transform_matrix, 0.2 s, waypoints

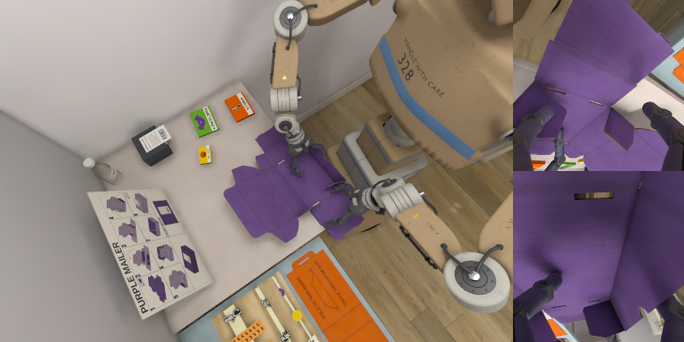R 345 -19 28, -25 48 -84, -96 -19 18, 86, tips 0 -52 146, 0 52 146. L 352 143 54, 43 -26 -86, 65 76 9, 107, tips 0 61 146, 0 -62 146. Base. Camera 603 254 971, -7 -34 -94, -92 39 -7
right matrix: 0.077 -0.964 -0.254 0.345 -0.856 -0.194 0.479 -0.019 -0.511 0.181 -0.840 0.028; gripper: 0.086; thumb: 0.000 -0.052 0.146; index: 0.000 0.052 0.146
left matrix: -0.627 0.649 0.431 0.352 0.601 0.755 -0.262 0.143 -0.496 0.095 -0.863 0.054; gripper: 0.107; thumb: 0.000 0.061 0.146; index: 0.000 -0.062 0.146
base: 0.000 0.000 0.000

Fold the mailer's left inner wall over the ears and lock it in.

right matrix: 0.062 -0.956 -0.287 0.341 -0.861 -0.197 0.469 -0.021 -0.505 0.217 -0.835 0.021; gripper: 0.071; thumb: 0.000 -0.048 0.146; index: 0.000 0.049 0.147
left matrix: -0.545 0.680 0.490 0.337 0.634 0.717 -0.290 0.168 -0.549 0.153 -0.822 0.055; gripper: 0.106; index: 0.000 -0.061 0.147
